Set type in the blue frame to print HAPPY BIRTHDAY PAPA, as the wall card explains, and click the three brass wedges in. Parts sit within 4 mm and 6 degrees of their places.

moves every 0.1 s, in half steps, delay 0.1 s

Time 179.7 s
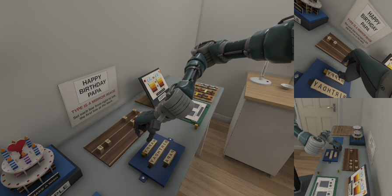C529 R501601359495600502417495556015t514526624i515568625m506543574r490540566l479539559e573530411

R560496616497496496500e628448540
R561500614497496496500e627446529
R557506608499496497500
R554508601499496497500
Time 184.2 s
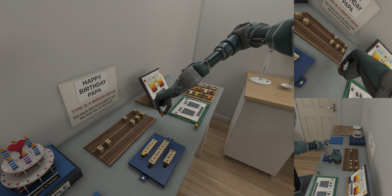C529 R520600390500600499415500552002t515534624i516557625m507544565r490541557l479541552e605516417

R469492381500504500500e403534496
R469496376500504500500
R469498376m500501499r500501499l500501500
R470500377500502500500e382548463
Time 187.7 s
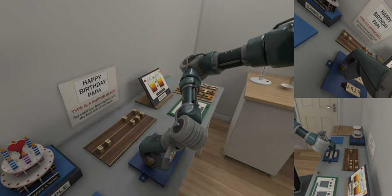C529 R504612332499600500418499557004t515533624i516558626m507546563r490542556l478542551e551545393

Rt500498500i500502499
Rt500497500i499503500
R502494496t500493500i499509500m500499504r500499502l501498502
R502486496t500494500m500500505r500498506l500499503
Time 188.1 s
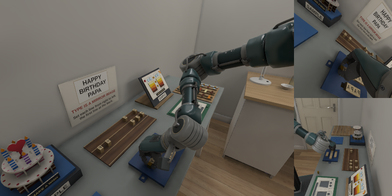C529 R504612332499600500418499557008t515530624i516561626m507546563r490542556l478542551e551545393

R501474498502502501500t500497500m500499505l501498506
R500466500m500498505l500500504
R494472504501500503500m500498505r500500502l500500502
R486486506502500505500m500501503r500500502l500500502
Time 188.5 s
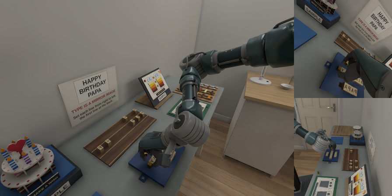C529 R504606332498600501418498557015t515526624i515568626m507543570r490540562l478540557e551543394

R482496509502500505500m500500502r500500502
R482500509502500505500m500500502r500500502
R490500506m499500502r500500502l500500501
Rm499500502
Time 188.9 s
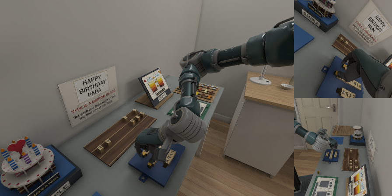C529 R500606334494600502418494557015t515526624i515568626m507543573r490540565l478540558e551542395

Rm500500501
Rl501499501
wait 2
R502508496502498501500
R502514496e498500499
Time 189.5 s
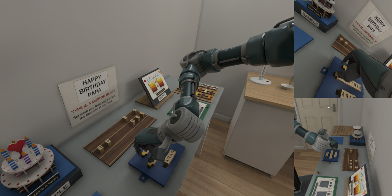C529 R500606334494600502418494557015t515526624i515568626m507543574r490540566l479539560e551542394

R503516499
R504512502
R507514504
R506520505
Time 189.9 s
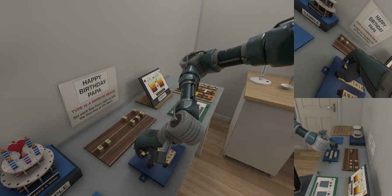C529 R500608334494600502418493556014t516527624i515568626m507543574r490540566l479539560e552542394

R505524507
R507528508t498498501
R507532508t497498501
R507534508
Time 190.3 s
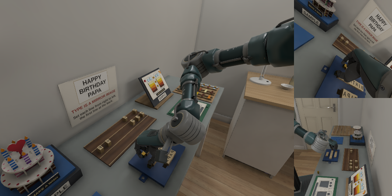C529 R501608334493600501418494556014t518527623i515568626m507543574r490540566l479539560e553542395

R504534509t495497502
hold
Rt494495502
Rt493495502
hold
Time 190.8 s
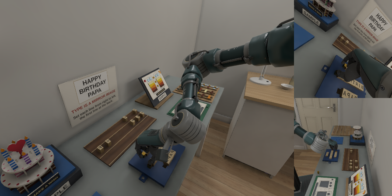C529 R501608334493600500417494556013t518528624i515568626m507543574r490540566l479539560e553542396

R502526505t492494502
R501516503
R499506497t491494501
R500496496t492494500e489496495
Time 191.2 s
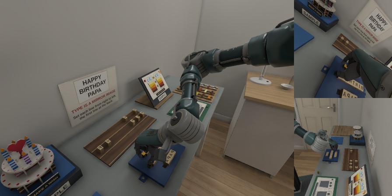C529 R500608334494600501418495557015t516526625i515568626m507543574r490540566l479539560e552543395

R502488496t492495500
R504482497
R510478507t504502500
R517478524500498500500t506504499
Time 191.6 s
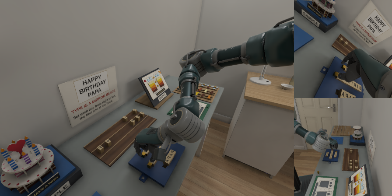C529 R500605335494600503418494556019t509522625i515568626m507543574r490540566l479539560e552541396

R529482544500496500500t506504499
R543486560498494499500e568464557
R559490575499494497500e589458563
R569492585499494497500e610452562
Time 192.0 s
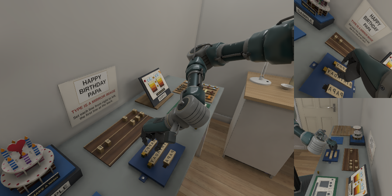C529 R509601348495600502416494553015t515526624i515568626m507543574r490540566l479539560e565534407

R578496585499492497500
R584498581499492497500
R588500574499492497500
R591502569499492497500
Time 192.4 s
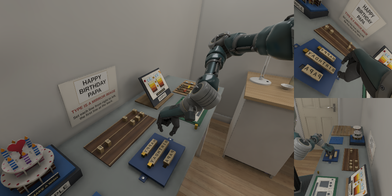C529 R527601365496600501413496548015t515526624i515568626m507543574r490540566l479539560e594523416

R595504564499492497500
R599506561497492496500
R596506553497492496500
R591508546499494497500
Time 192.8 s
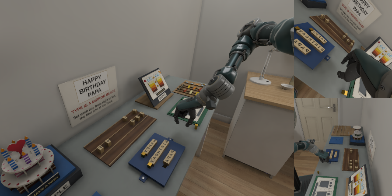C529 R547602379498600500410499543015t515526624i515568626m507543574r490540566l479539560e623510415

R578512535499494497500
R566514529e561462473
R546518519500496500500e541480481
R529520513500498500500
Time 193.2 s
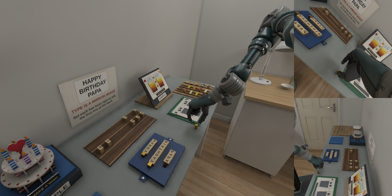C529 R561605385499600499408499539015t515526624i515568626m507543574r490540566l479539560e636502409

R513514505
hold
hold
hold
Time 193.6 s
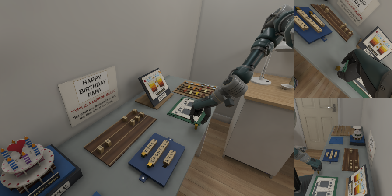C529 R563607386500600499408500539015t515526624i515568626m507543574r490540566l479539560e637502409

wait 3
R498500499
hold
hold
R499500497
hold
R499502497
R498512499
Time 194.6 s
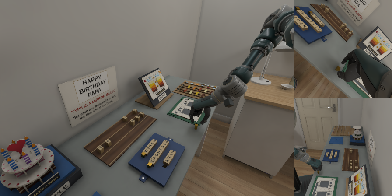C529 R563607386500600499408500539015t515526624i515568626m507543574r490540566l479539560e636502409

R498522499500498500500
R498524499
R498522499
R499516497502500501500
